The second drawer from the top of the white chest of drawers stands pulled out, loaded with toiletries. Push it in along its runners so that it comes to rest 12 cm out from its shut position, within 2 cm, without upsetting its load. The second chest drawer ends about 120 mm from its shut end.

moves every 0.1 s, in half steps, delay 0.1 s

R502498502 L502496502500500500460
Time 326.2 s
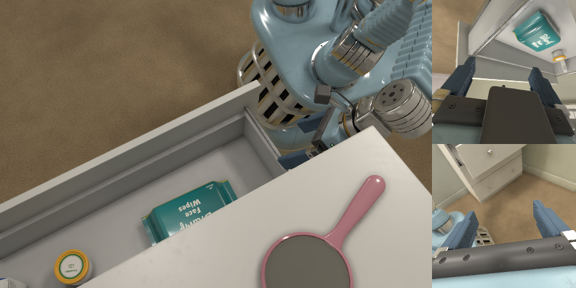C564 R473685522493541409401504509094e554649559 L535688342439578512455478414094e604649407

L501496504500500500460
L497494509498500500460
R500496500 L491490522495502497460
L482482541493504493460
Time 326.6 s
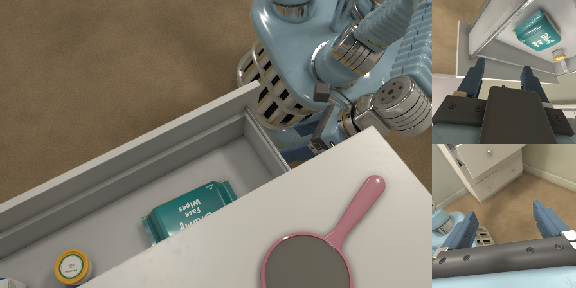C564 R473685522493541409401504509094e554649559 L534687344439579512454477414050e604649409

L470476562488506490460
L460472576486508488465
L450472579481510485500
L444474578479512483500
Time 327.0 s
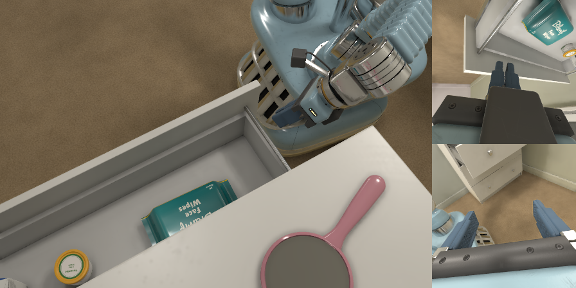C564 R473685522493541409401504509094e554649559 L526682358447585507447473419000e607647415

L435476574479512483500
L430480568479512483500
L425488559479512483500
L417498552479512483500
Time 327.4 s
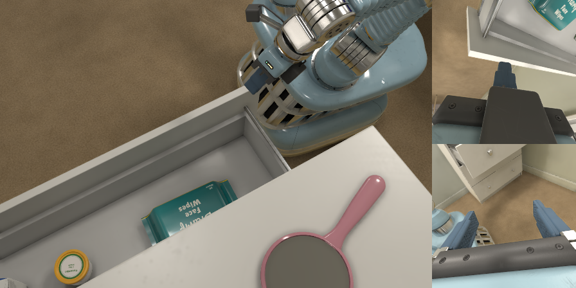C564 R473685522493541409401504510094e554649559 L513679371458591498438469428000e604647414

L411510541481512481500
L411522529479510483500
L416538510479510483500
L426554492479512483500
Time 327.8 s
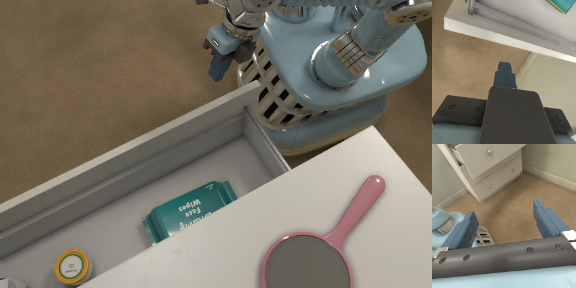C564 R473685522493541409401504510094e554649559 L493684379471595485427468439000e585651401

L442562479479512483500
L463560472481510485500
L479550473484510488500
L488536478486508490500
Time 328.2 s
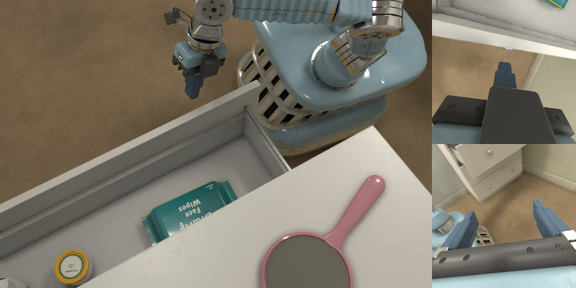C564 R473685522493541409401504510094e554649559 L483697374480595475419470450000e573656397

L495520485491504493500
L498510490495502497500
L501502496
hold
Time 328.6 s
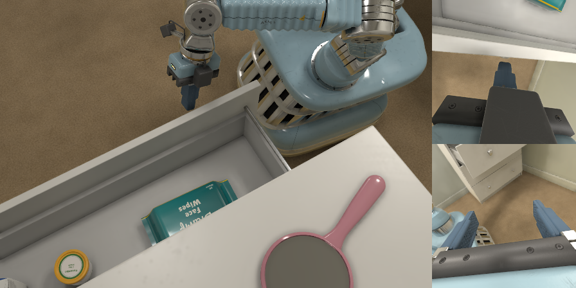C564 R473685522493541409401504510094e554649559 L482700372483594471417470453000e571656396

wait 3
L502496502
L504494501
hold
L502496500
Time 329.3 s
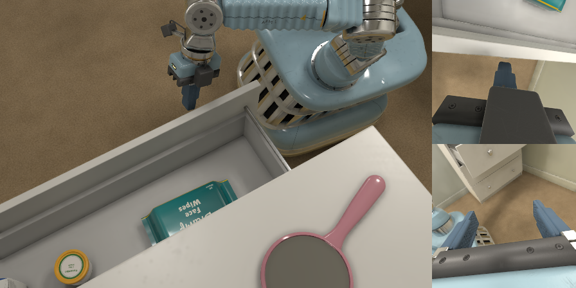C564 R473685522493541409401504509094e554649559 L482700372483594471417470453000e571656396

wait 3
L504496497
L507496493
L510498486
L515498477
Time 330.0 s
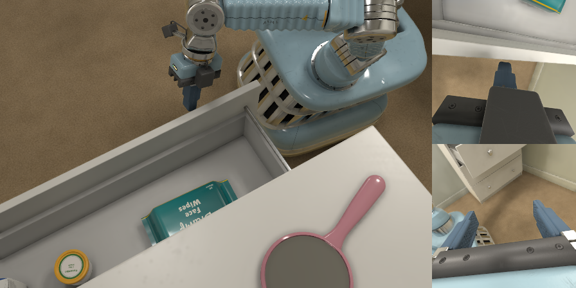C564 R473685522493541409401504509094e554649559 L483699371483594471417470453000e572656396

L519498468
L523496458
L533496442
L536496435
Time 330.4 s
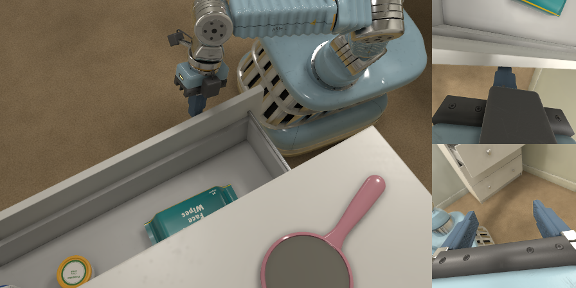C564 R473685522493541409401504509094e554649559 L487700364482594472417470453000e574656395

L538496435
L538496435
L538496435
L538496435496498501500
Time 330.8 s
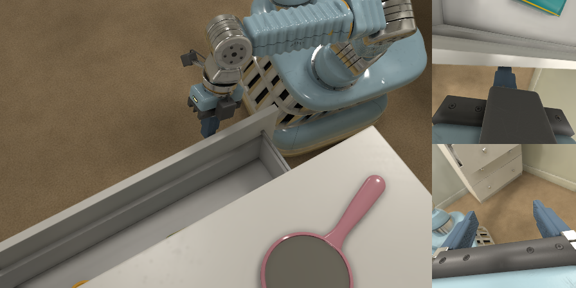C564 R473685522493541409401504509094e554649559 L494700352482594472417470453000e579655394

L535496440
L534496446
L529496453
L524496460
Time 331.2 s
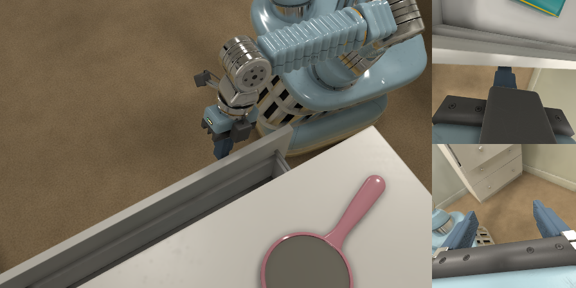C564 R473685522493541409401504509094e554649559 L500700340482594471417469453000e581656393

L522496464
L517496471
L515496477498500500500
L510496486
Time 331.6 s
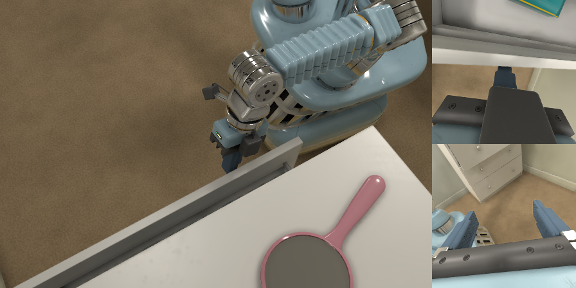C564 R473685522493541409401504509094e554649559 L504700333482594470417469453000e582656392

L507496491
hold
hold
hold
L499496504
